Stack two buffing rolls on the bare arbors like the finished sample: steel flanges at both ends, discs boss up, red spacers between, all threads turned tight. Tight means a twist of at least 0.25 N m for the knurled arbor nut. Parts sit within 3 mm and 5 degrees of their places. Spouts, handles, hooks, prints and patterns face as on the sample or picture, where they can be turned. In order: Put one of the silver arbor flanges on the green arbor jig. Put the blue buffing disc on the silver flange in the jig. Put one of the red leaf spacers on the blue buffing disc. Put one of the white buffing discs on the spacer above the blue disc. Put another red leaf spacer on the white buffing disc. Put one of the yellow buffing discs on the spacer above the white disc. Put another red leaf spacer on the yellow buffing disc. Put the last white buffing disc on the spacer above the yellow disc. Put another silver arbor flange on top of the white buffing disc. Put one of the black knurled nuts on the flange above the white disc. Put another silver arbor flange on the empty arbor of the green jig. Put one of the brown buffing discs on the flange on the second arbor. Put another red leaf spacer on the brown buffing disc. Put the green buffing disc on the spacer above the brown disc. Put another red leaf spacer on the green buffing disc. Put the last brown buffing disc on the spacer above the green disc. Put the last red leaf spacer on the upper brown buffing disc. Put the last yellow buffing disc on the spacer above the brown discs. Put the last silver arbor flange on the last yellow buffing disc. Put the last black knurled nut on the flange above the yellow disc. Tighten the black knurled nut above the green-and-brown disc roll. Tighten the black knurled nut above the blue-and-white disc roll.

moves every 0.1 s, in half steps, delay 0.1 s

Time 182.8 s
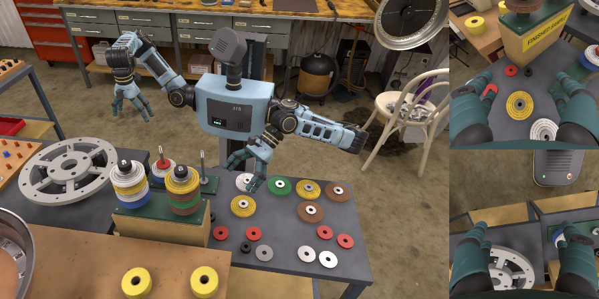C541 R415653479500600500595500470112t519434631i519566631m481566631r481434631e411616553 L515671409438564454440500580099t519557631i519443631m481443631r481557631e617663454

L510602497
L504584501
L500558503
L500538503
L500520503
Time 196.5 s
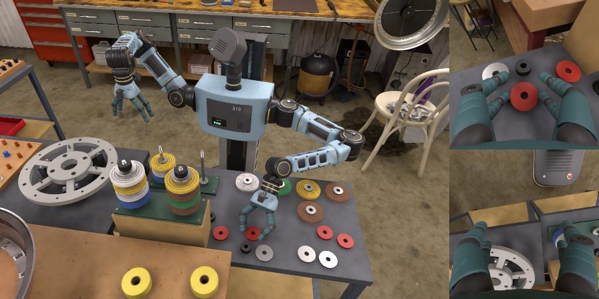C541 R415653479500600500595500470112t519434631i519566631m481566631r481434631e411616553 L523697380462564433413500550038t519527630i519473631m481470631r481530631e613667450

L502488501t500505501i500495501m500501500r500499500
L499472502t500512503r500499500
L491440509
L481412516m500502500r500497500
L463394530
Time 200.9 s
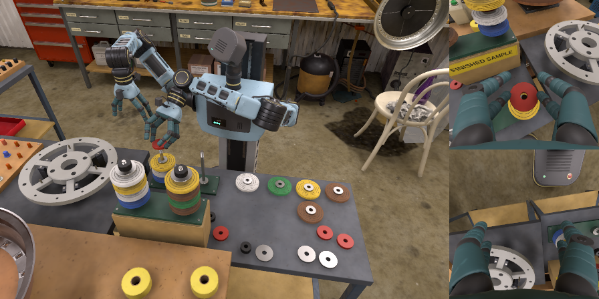C541 R414653479500600500595500470112t519434631i519566631m481566631r481434631e411616553 L445652438459564435416500554040t519528631i519472631m481470631r481529631e538632448

L502516501
L502524501m500513497
L502532501r500488497
L504546501
L504554501
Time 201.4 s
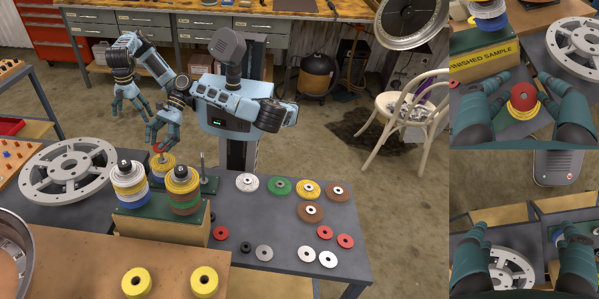C541 R414653479500600500595500470112t519434631i519566631m481566631r481434631e411616553 L445657438459564435416500554040t519528631i519472631m481470631r481529631e538634446

L503554502
L502546501m500513497
L502534501
L504522501t500505500i500494500m500508498r500493498
L504512501t500510500i500490500m500502499r500499499
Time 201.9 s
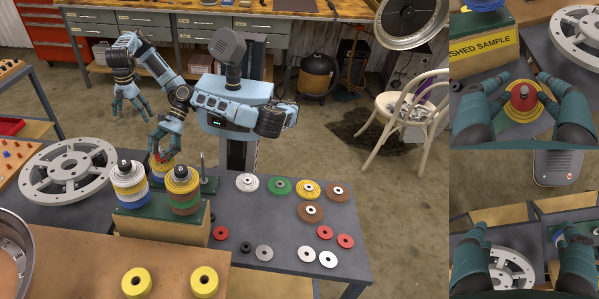C541 R415653479500600500595500470112t519434631i519566631m481566631r481434631e411616553 L445667438459564435416500554040t519528631i519472631m481470631r481529631e538638444

L503506502m500501499r500501499
L502502501m500499500r500501499
Lm500498500r500502500
Li500498500m500496500r500503500
Lm500495500r500504500
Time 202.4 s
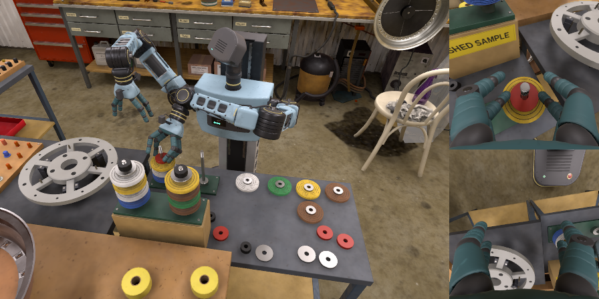C541 R415653479500600500595500470112t519434631i519566631m481566631r481434631e411616553 L445669438459564435416500554059t519538631i519463631m481469631r481532630e538638444

Lm500494500r500505500
L503498502r500505500
L504488505m500496501r500504501
L509474509t500504500i500496500m500494500r500506500
L513450517t500516500i500484500m500483500r500517500
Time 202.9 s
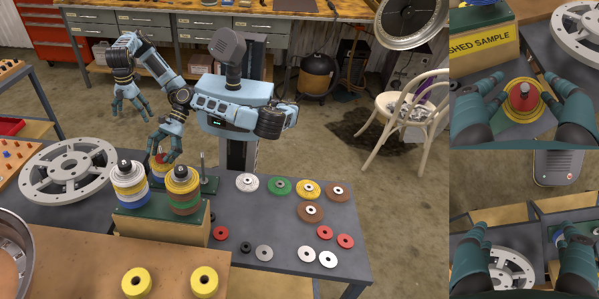C541 R414653479500600500595500470112t519434631i519566631m481566631r481434631e411616553 L445669438459564435416500554060t519538631i519462631m481463631r481537630e538638444

L518426523t500519500i500481500m500481500r500519500
L530410527500506500500
L544408524500512500500
L567426516500522500500t500502500i500497500
L585450505500532500500
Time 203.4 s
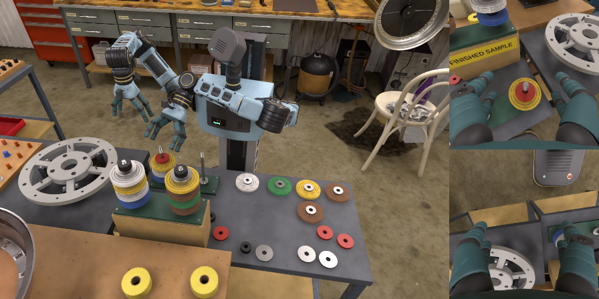C541 R414653479500600500595500470112t519434631i519566631m481566631r481434631e411616553 L449654442457564437417500556097t519557631i519444631m481444631r481556631e541632446

L600474495500540500500
L606488490500544500500
L610498488500544500500
L610504488501546498500
L610514488501546498500
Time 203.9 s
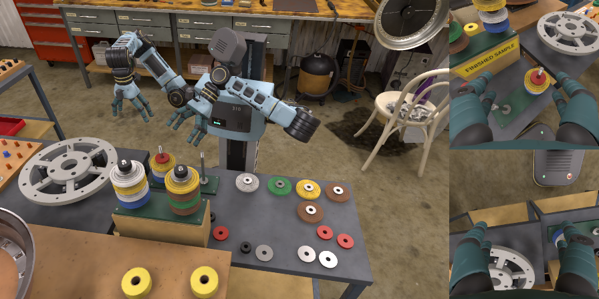C541 R415653479500600500595500470112t519434631i519566631m481566631r481434631e411616553 L471647442439563453439500579099t519558631i519443631m481443631r481557631e572640437

L611526486500546497500
L611542486500546497500
L608556487501546498500
L604574489501546498500
L600586488501544498500
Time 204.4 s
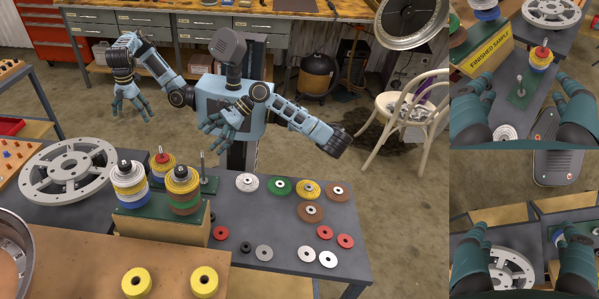C541 R415653479500600500595500470112t519434631i519566631m481566631r481434631e411616553 L491653440428564473465500594099t519558631i519443631m481443631r481557631e596655439

L594598489501542498500
L589604490501538498500
L582604492501536498500
L573600494501532498500
L562586496501526498500
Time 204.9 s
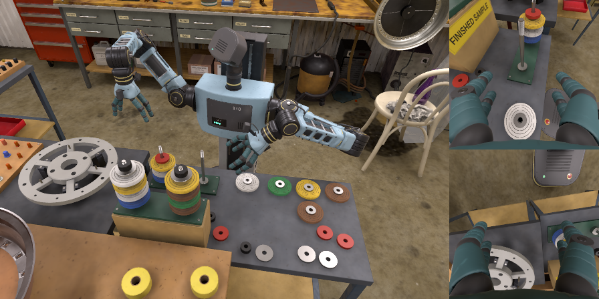C541 R415653479500600500595500470112t519434631i519566631m481566631r481434631e411616553 L513675438423564498498500600099t519558631i519443631m481443631r481557631e623669463

L548574495500520500500
L531554498498514499500
L517536500
L509520501
L503508502
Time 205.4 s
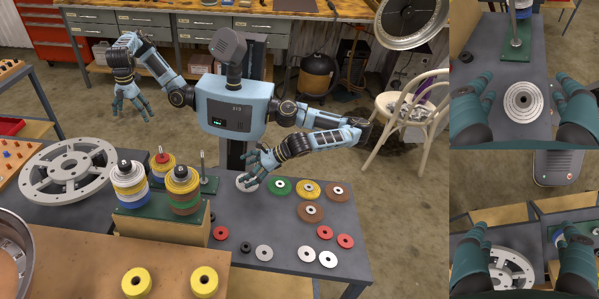C541 R415653479500600500595500470112t519434631i519566631m481566631r481434631e411616553 L521688437423564507510500600099t519558631i519443631m481443631r481557631e628667470

hold
hold
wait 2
L499498502
hold
L497500500
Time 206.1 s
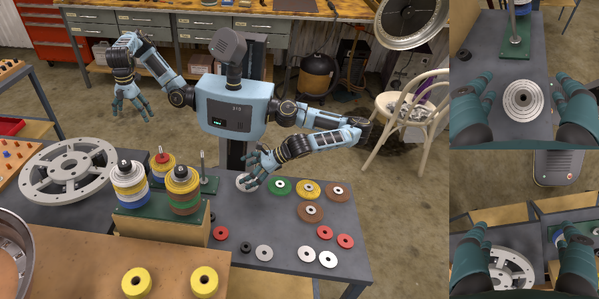C541 R415653479500600500595500470112t519434631i519566631m481566631r481434631e411616553 L521689437424564507510500600099t519558631i519443631m481443631r481557631e628667471

L499500502
hold
hold
L502508501
L500520500
L500534500
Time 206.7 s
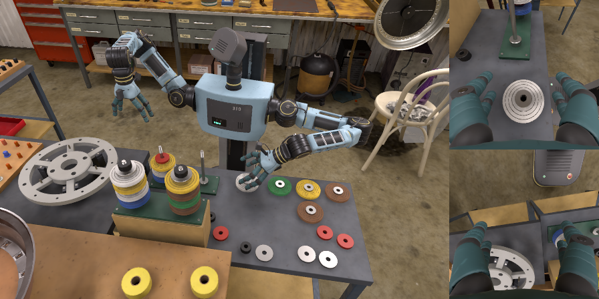C541 R415653479500600500595500470112t519434631i519566631m481566631r481434631e411616553 L521690437424564507510500600099t519558631i519443631m481443631r481557631e628667470

L500540500
L502536501
L502526501t500494500i500506500m500505500r500494500
L502514501t500490500i500510500
L500508503t500495500i500505500m500505500
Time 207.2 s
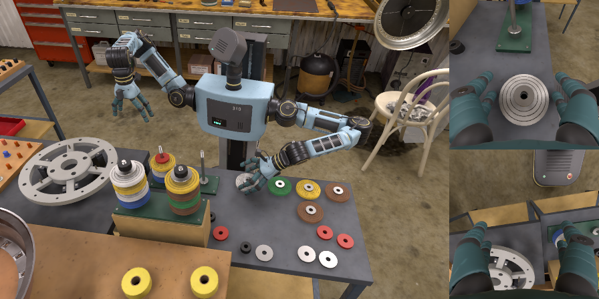C541 R415653479500600500595500470112t519434631i519566631m481566631r481434631e411616553 L521697437423564507510500600094t519555631i519445631m481445631r481555631e628667471

Lt500495500i500504500m500505500r500494500
Lt500497500i500503500m500505500r500495500
Lt500499500i500501500m500502500r500497500
L500500500t500491500i500514500m500514501r500485501
Lt500483499i500528498m500528499r500471499
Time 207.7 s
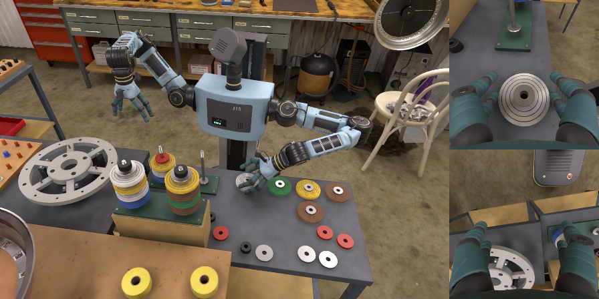C541 R415653479500600500595500470112t519434631i519566631m481566631r481434631e411616553 L521698437424564507510500600079t519547631i519452631m481450631r481550631e628667471

L500498500t500479499i500533496m500535497r500464497
L500488500t500506500i500492500m500502500r500498500
L499472502500500500500m500502500
L496442502500498500500i500477501m500503500r500498500
L488414503500496500500m500504500
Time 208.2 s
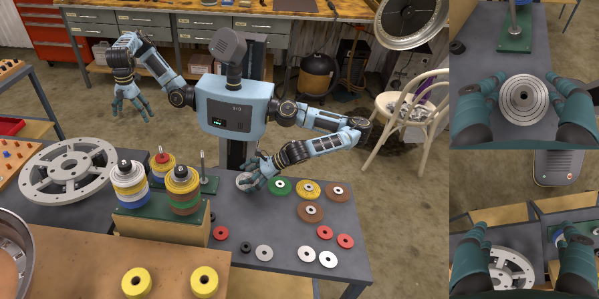C541 R415653479500600500595500470112t519434631i519566631m481566631r481434631e411616553 L521695436424564507510500600068t519544631i519460632m481450631r481549631e628667471

L478392504500492500500m500505500
Re498500499 L466380503500486500500r500496501e466504441
L456376503500482500500m500506500r500495501
L450374504499480502500m500506500
L440378504499476502500m500506500r500494500
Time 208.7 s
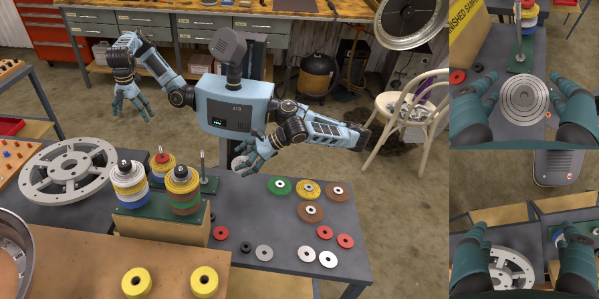C541 R415653479500600500595500470112t519434631i519566631m481566631r481434631e411616553 L514669437424565500500500600078t519547631i519453631m481451631r481550631e620668458

L430384504499472502500m500507500r500493500
L415398505500466503500
L404414507500460503500r500492501e391426429
L394436507499456502500m500508501
L389454507499454502500r500491501
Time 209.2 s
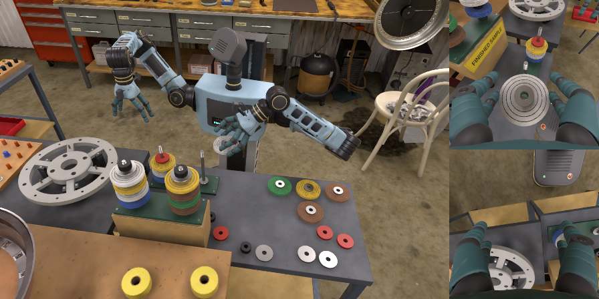C541 R415653479500600500595500470112t519434631i519566631m481566631r481434631e411616553 L498649437426565484478499598078t519547631i519453631m481451630r481549631e603660443

L387474507499454502500
L387488507498452503500m500509501
L388498508499452502500r500491500
L389502507499452502500m500510501
L389504507499454502500r500490500
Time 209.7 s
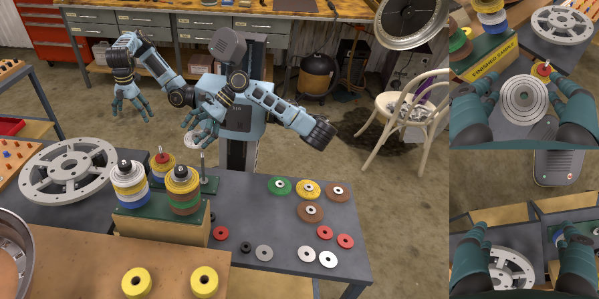C541 R415653479500600500595500470112t519434631i519566631m481566631r481434631e411616553 L471645437438565457443500582078t519547631i519453631m481451631r481548631e571640437

L390506505498454503500
L393506504496456502500m500511501
L400508505497458500500
L418518505499466502500r500490501
L438528504499474502500
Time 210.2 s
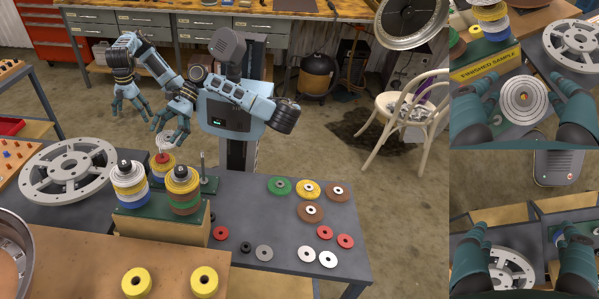C541 R414653479500600500595500470112t519434631i519566631m481566631r481434631e411616553 L449646438455565439420501560078t519547631i519453631m481452631r481548631e543631446

L464532501499484502500m500511500
L486528499r500489501
L497518500m500511500
Lm500511500
Lr500489500
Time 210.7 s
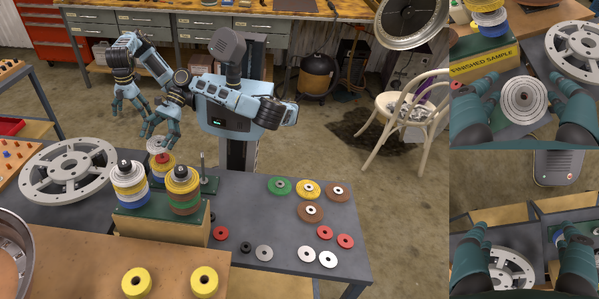C541 R415653479500600500595500470112t519434631i519566631m481566631r481434631e411616553 L444651438459564435416500554078t519547631i519453631m481453631r481548631e537631448

L502500501
hold
hold
hold
L504498501
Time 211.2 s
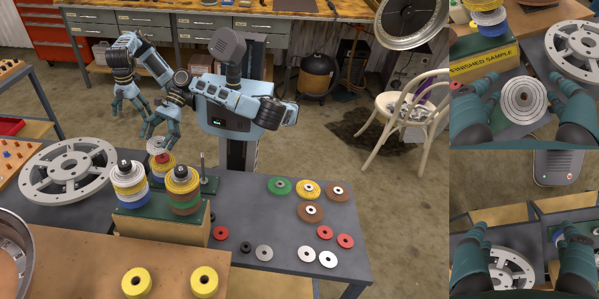C541 R414653479500600500595500470112t519434631i519566631m481566631r481434631e411616553 L444652438459564435416500554078t519547631i519453631m481453631r481547631e537632448

hold
hold
L504500501
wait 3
L502504501
L502510501
L502516501r500491500
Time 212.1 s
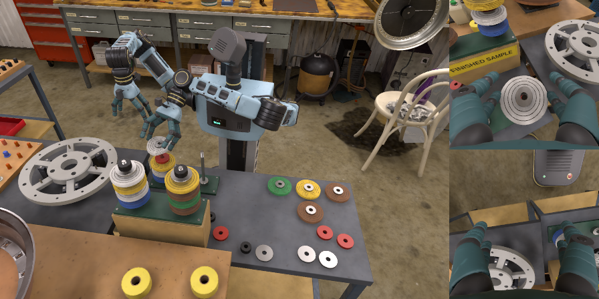C541 R414653479500600500595500470112t519434631i519566631m481566631r481434631e411616553 L445652438459564435416500554078t519547631i519453631m481453631r481547631e538632448

L503520502
L503532502
L503546502
L502552501
L502550501
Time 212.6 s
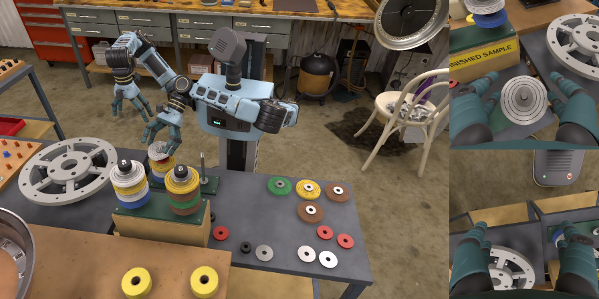C541 R414653479500600500595500470112t519434631i519566631m481566631r481434631e411616553 L445660438459564435416500554078t519547631i519453631m481453631r481547631e538635446

L503538500
L503526502t500506500i500494500m500504501r500497501
L504516501t500510500i500490500m500499502r500502502
Lm500498502r500502502
Lm500497502r500502502
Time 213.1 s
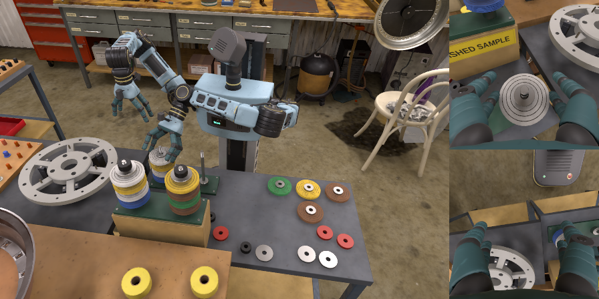C541 R415653479500600500595500470112t519434631i519566631m481566631r481434631e411616553 L445666438459564435416500554091t519554631i519447631m481450632r481551632e538637445

L502500501m500497501r500503501
Lm500495499r500504499
Lm500495498r500504498
hold
L503496502r500502499
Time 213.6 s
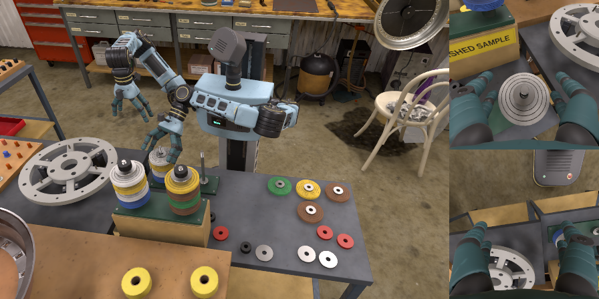C541 R414653479500600500595500470112t519434631i519566631m481566631r481434631e411616553 L445666438459564435416500554097t519557631i519443631m481444632r481556631e538637445

L505486506
L507470510t500494500i500506500m500505500r500494500
L516444519t500488500i500512500m500512500r500488500
L524422525500498500500i500512500m500512500r500488500
L540414516499494502500t500489500i500512500m500512500r500489500
